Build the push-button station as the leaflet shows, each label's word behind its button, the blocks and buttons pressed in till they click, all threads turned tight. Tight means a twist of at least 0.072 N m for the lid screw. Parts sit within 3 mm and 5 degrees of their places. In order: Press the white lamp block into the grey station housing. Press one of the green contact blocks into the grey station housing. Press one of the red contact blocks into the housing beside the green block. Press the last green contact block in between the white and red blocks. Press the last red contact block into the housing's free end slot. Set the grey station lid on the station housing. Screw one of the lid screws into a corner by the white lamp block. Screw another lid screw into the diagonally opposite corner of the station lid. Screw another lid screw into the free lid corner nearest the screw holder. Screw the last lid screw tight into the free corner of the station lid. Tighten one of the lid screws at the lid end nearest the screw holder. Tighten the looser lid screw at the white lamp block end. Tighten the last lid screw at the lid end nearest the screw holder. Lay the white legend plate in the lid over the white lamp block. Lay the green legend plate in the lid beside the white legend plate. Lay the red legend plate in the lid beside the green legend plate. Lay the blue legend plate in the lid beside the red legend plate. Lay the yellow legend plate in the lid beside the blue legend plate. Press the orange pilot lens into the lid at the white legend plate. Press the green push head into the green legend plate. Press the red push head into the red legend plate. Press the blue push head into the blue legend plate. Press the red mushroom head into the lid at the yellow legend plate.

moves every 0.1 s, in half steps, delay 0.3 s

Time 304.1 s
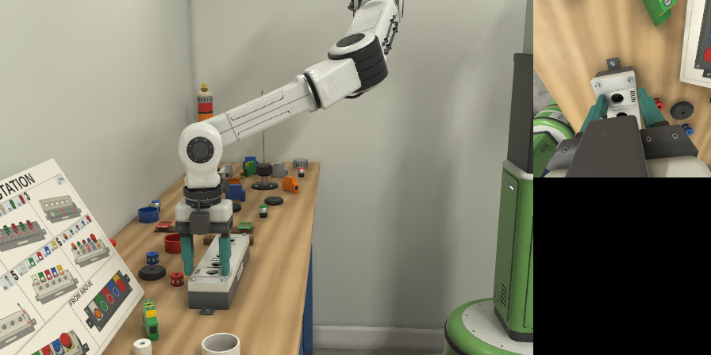C514 R470603489500600500401500511057e543512521

R502462510500494500500
R505456532500486502500
R507462562500476500500e546490487
R512470588500464500500
R514478600500454500500
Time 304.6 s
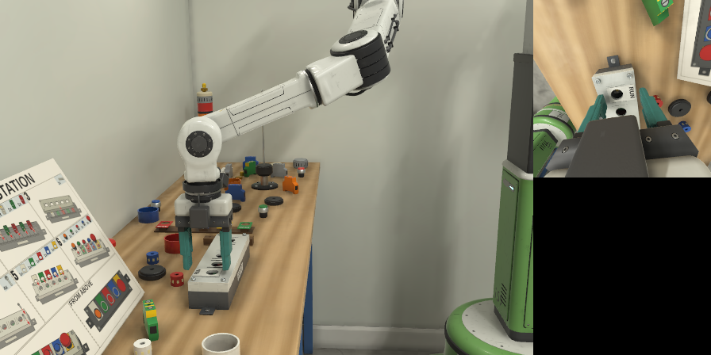C514 R470597492500600500400500506061e547509519

R514486606502446500500
R514490610502442500500e528526505
R514494610500438500500e522538512
R514496608500436500500
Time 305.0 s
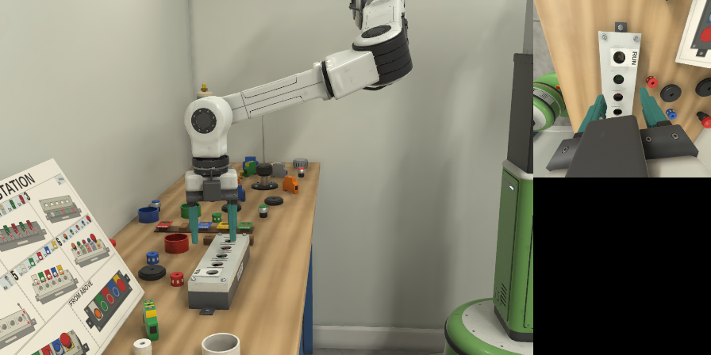C514 R473593510500600500402500479061e556510518

R514498608502434500500
R514500608502434500500
R514502610500436500500e499556528
R514504610500440498500e493562532
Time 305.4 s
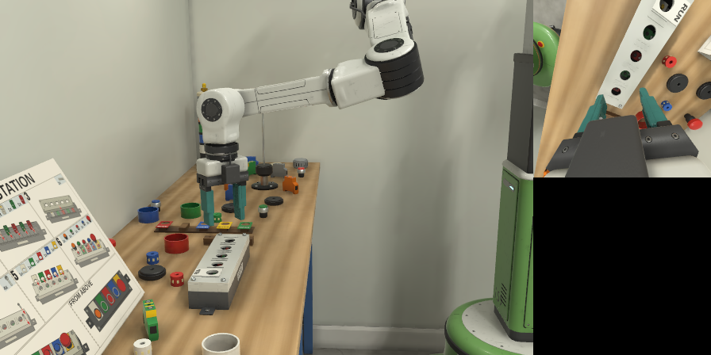C514 R476591533499600499422499437061e560518521

R514504610502444500500e489562536
R514506608500448500500e485560540
R512510602500458500500e483556542
R512514592500468500500e481548540
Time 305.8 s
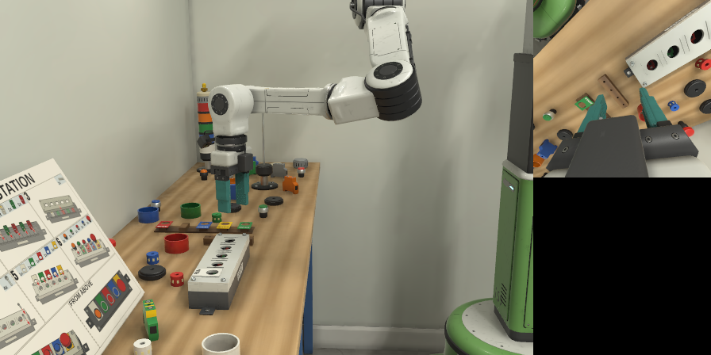C514 R480592557500600500458500409061e560531527

R510516574500482500500e483536532
R507518558502492500500e480514514
R505520538e482496498
R504518520500500500500e486490494
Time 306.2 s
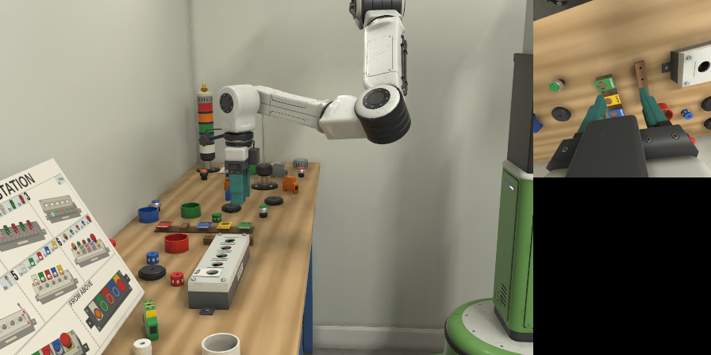C514 R482594578500600499486499401061e556541536

R502512508e492494498
hold
hold
hold
